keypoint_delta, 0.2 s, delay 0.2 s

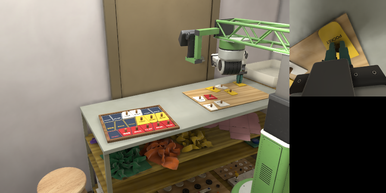R 768 733 1976, 0 100 0, 100 0 5, 12. Base. Camera 762, -1 39 92, 100 3 0

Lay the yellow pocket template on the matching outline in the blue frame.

R497478497511501501487501500 B500500500
